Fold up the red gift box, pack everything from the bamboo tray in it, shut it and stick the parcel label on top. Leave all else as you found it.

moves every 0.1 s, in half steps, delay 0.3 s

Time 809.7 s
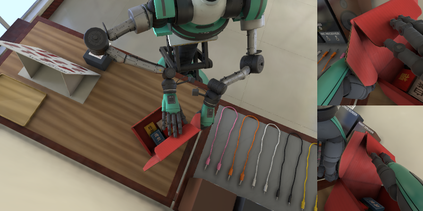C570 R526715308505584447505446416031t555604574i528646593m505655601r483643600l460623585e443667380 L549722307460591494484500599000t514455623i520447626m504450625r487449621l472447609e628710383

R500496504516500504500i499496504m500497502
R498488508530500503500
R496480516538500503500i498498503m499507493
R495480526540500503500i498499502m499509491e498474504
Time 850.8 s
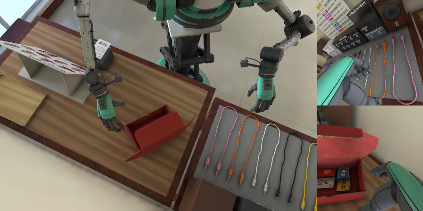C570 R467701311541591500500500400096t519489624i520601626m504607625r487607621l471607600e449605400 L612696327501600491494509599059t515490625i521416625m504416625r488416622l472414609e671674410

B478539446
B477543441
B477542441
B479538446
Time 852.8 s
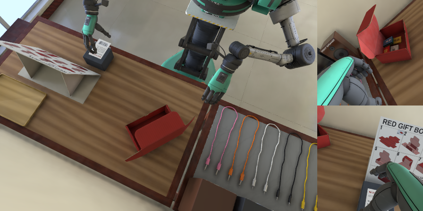C570 R435701407533591476443500418096t515488623i520601626m504606626r488607621l472604602e471605489 L563696337496600492552509585059t515490625i521416625m504416625r488416622l472414609e660674371

hold
hold
hold
hold
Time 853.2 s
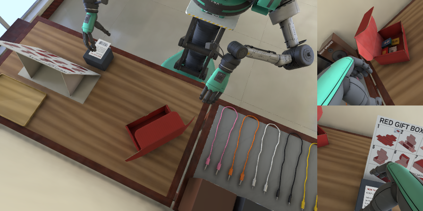C570 R435701408533591476442500419096t515488623i520601626m504606626r488607621l472604602e471605491 L562696337496600492553509585059t515490625i521416625m504416625r488416622l472414609e658674370

R500498496496500502500
R498496490492500506500
R498496482486500510500e491524526
R495494476480500513500e487534532
R499494468478500517500e483548540
R503494460476500519500e481560546
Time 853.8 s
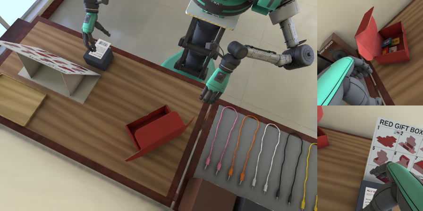C570 R435700407531591474442497419096t515488623i520601626m504606626r488607621l472604602e471606493 L562696337496600492553509585059t515490625i521416625m504416625r488416622l472414609e659674370

R511494452479502521500e479576545
R521494445481500521500
R536492437485496520500e479594527
R552490429490492518500e478602513
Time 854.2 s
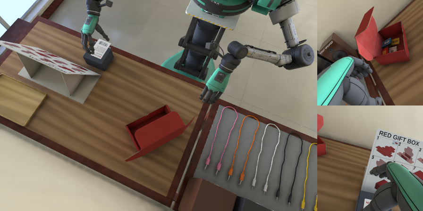C570 R434699400522590461444479420096t515488623i520601626m504606626r488607621l472604602e468614500 L562696337496600492553509585059t515490625i521416625m504416625r488416622l472414609e659674370

R570488424494486516500e480604501
R590482422498476516500e482602486
R604474423500470516500e483596468
R616464429500464518500
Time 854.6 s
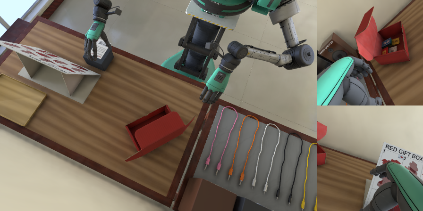C570 R439698390512587452448465422096t515488623i520601626m504606626r488607621l472604602e464632506 L562696337496600492553509585059t515490625i521416625m504416625r488416622l472414609e659674370

R624456437500458518500
R623456451500454518500
R617454461498454518500
R603456473498458518500
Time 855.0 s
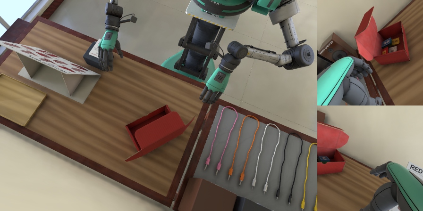C570 R460693373510588454469459414096t515488623i520601626m504606626r488607621l472604602e461651500 L562696337496600492553509585059t515490625i521416625m504416625r488416622l472414609e659674370

R586462482496466514500
R562470490496474510500
R538482495498484506500
hold
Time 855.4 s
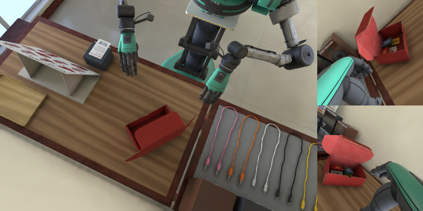C570 R483684365512590458501457410096t515488623i520601626m504606626r488607621l472604602e460662490 L562696337496600492553509585059t515490625i521416625m504416625r488416622l472414609e659674370

R504498500500498500500
hold
hold
hold
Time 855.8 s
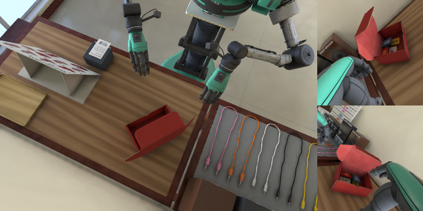C570 R492680363512590458515457411096t515488623i520601626m504606626r488607621l472604602e460664485 L562696337496600492553509585059t515490625i521416625m504416625r488416622l472414609e659674370

hold
R498500500
hold
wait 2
R495514474502496504500t500505502i501498500m500495500r500494500l501497502 L512494486504498506500t500496500i500505500m500505500r500505500l500506500
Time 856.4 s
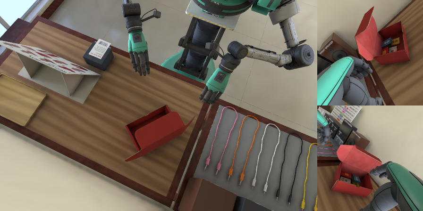C570 R492680363513590458515456411096t515488623i520601626m504606626r488607621l472604602e460664485 L562696337496600492553509585059t515490625i521416625m504416625r488416622l472414609e659674370

R493528446506490508500t500510502i501493500m500489500r500489500l501493504 L523490469506496512500
R492538428508486508500t500511501i500492499m500489500r500488500l501492504 L529490459508494514500t500496500i500505500m500505500r500505500l500505500
R492538426508486508500t500512500m500489500r500488500l500492504 L529490459510494514500t500496500i500505500m500504500r500504500l500503500
R490538430508488510500t500510500i500493499m500488500r500488500l500491504 L529488461510494516500t500496500m500503500
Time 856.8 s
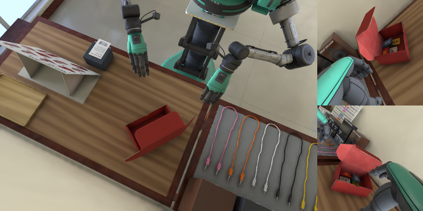C570 R491682361512590459517458411095t515490624i521598627m504604626r488603621l472603603e460666483 L563695336493600493552509585055t515489625i521418625m504419625r488418622l472417609e659674371

R492536432508488510500t500511500i500489500m500488500r500488500l500491503 L529486463510494516500t500501500i499500500m500501500
R492536432506488510500t500512500i500487500m500488500r500488500l500489501 L529488463508494514500t500492499i500504500m500503500
R490536430506488508500t500510500i500488500m500488500r500488500l500488500 L529488461508494514500t500498500i500501500m500501500
R488538428506488510500t500510500i500488500m500488500r500488500l500490500 L529490461508494514500t500492499i500504500m500502500
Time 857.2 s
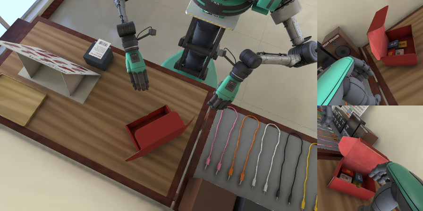C570 R490690346510594466528465411069t515505625i521589625m504588626r488587621l472592608e463673466 L568693328483599500547508588045t515484625i521424625m504423625r488423622l472421609e666672373

R490538428506488510500t500509500i500493500m500493500r500495500l500489500 L529490461510494516500t500502500i500499500m500499500
R492538432506488510500t500509500i500495500m500494500r500495500l500495500 L527490463508494514500
R492538436506490508500t500500499m500498500l500495500 L527490467508494514500
R495538446506492508500t500504499i500494499m500496499 L521490473506494510500
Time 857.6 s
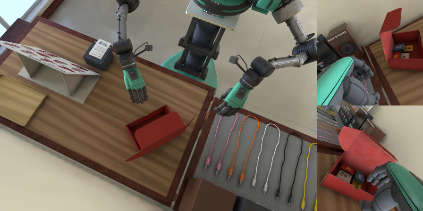C570 R488697332508596472538471412040t515517625i521573625m504573626r488572622l472577609e469675450 L574691320474596505543507590038t515479624i521426625m504425625r488423622l472421609e670671375

R497540454504494506500t500501500i500499500m500499500 L517494478506496508500
R499542466502496504500t500506499i500498499m500498499 L510496486502498506500
R501544476500498502500t500500501i500501500m500501500 L506498492502498504500
R504544484t500501500i500499500m500499500
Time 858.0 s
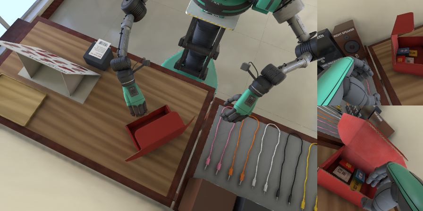C570 R487705320505597478546478414030t515523624i521568625m504569625r488569622l472571609e478673435 L578689314466594509539506592043t515482624i521425625m504424625r488423622l472421609e673670377

R504544490t500505499i500497500m500498500
R504544492t500501500i500501500m500500501
R504546496t500499500m500501500
R504544496
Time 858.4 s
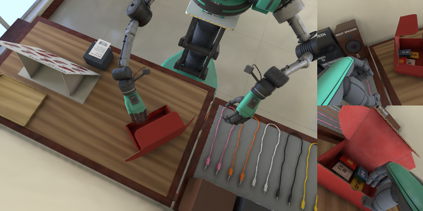C570 R487714315504597478547479415028t515525624i521568625m504568625r488569621l472571609e484673428 L579689313463593510538505593043t515482624i521425625m504424625r488423622l472421609e674670377

R502542498i500501501
R500526498
R500512500
hold
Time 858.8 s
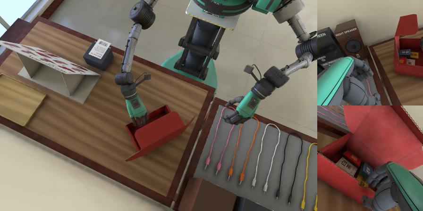C570 R488722315504597478547479414028t515525624i521568625m504568625r488569621l472571609e488676426 L579689313463593510538505593043t515482624i521425625m504424625r488423622l472421609e674670377

hold
hold
R500498500502500502500t500504500i500493499m500495500r500495500l500495500
R500498500504500504500
R500496498506500504500t500504500i500494500m500495500r500495500l500495500
